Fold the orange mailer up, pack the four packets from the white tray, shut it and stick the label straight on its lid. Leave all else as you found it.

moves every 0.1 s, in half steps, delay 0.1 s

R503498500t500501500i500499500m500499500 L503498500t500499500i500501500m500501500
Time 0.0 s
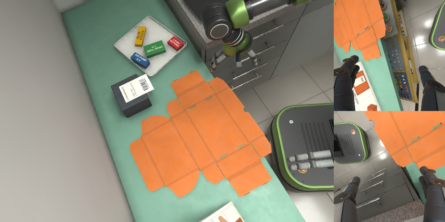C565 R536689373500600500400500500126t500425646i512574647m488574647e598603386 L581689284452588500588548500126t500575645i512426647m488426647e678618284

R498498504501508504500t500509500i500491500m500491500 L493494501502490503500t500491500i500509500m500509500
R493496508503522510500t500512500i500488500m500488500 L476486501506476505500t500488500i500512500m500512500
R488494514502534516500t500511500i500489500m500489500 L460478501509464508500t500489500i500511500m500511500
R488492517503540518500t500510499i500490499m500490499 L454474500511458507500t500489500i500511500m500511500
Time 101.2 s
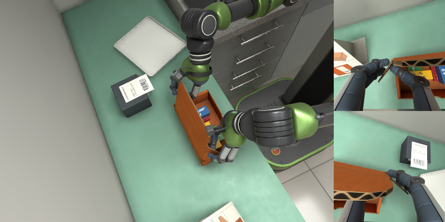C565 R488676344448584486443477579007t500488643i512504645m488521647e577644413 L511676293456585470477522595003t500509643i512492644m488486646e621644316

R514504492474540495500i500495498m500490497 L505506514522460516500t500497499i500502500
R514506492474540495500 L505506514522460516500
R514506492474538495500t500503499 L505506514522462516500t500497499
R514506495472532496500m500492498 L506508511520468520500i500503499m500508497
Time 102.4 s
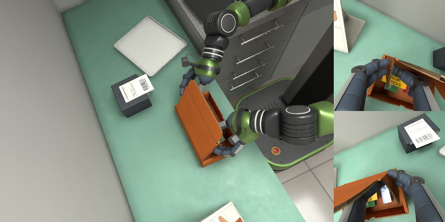C565 R494680343442575469478522595000t500492642i512505645m488515645e594644425 L515680299439575476442478578000t500508643i512492644m488491645e642644322

R515530506484490525500 L518528504491510527500
R515532506486492528500t500502499 L516530505486508528500
R515534506489492529500t500503499i500494498m500497500 L515532506485508527500
R515536509492490532500m500499500 L515536506481510527500
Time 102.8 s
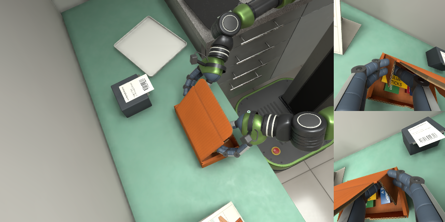C565 R496683345434563458470529591001t500491643i512504645m488513645e601643428 L518683299426563477450472582000t500508643i512492644m488491645e649643324

R512540509493488536500 L514538505476512528500
R512544509495486539500t500505498i500493498m500499500 L515542503473512531500
R510542510495488539500i500494498m500495498 L512540503473512531500i500505498
R508530507498492530500 L508528501480510523500t500497499
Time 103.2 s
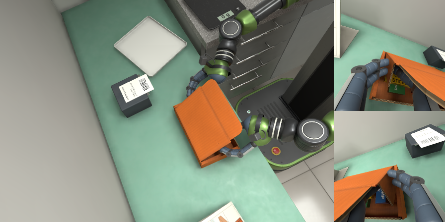C565 R499688346426547451459526587001t500491643i512504645m488513645e604642430 L520689300416548475459474588000t500508643i512492644m488491645e652642326

Rm500496499
Li500504499
Rt500506498m500499500
Lt500496499
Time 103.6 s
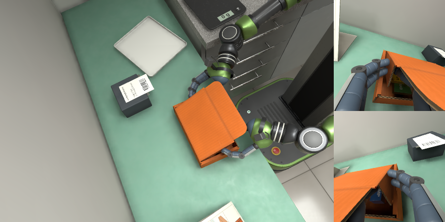C565 R500691347423537448453522586000t500490643i512504645m488510644e604642430 L521692300411537475465478591000t500508643i512493644m488491646e652642326

hold
Lt500498499i500502499m500503499
L498498501t500500499i500501500m500501500
Rt500507497 Lt500502500i500499500m500499500
Lt500503500i500497500m500497500
Lt500504500i500496500m500496499
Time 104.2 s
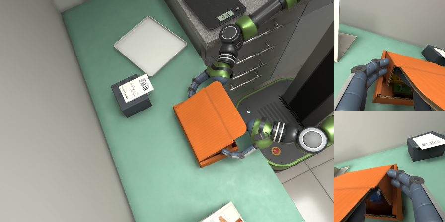C565 R500691347423537448453522586000t500490643i512504645m488510645e604642430 L521692300410537475466478591003t500510643i512491644m488489646e652642326

L501500502
hold
L501500502
L504500502
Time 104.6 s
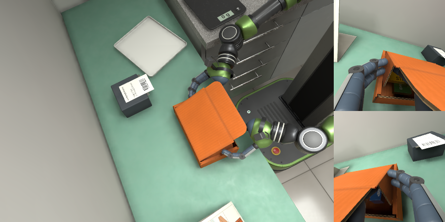C565 R500692347423537448453522586000t500490643i512504645m488510645e604642430 L521692300410537475466479591010t500513643i512488644m488485646e652642326

L508498504
L519496508499496498500m500501500
L537492512498492497500
L555490518495486494500m500502500
